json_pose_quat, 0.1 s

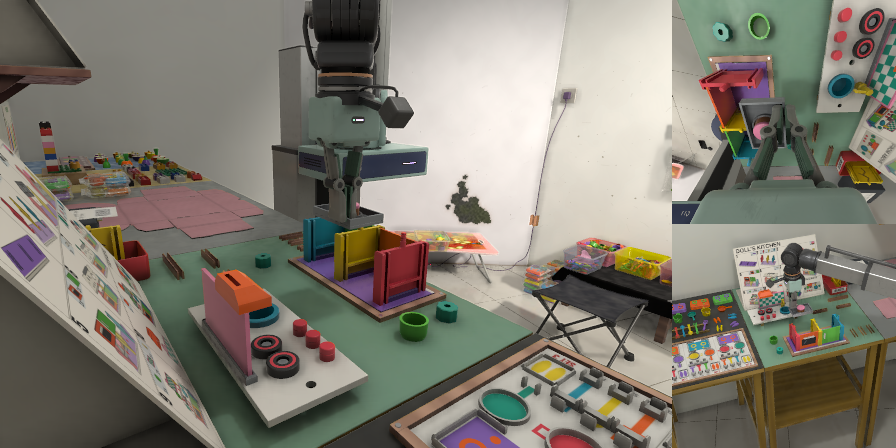R 659 -477 144, 0 0 -100, 3 -100 0, 2. Camera 1064 -766 269, -79 54 -28, 56 83 1
{"arm": {"position": [0.659, -0.477, 0.144], "rotation": [0.001, 1.000, 0.013, -0.001], "gripper": 0.002}}

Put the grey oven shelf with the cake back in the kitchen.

{"arm": {"position": [0.657, -0.433, 0.143], "rotation": [0.000, 1.000, 0.009, -0.001], "gripper": 0.000}}
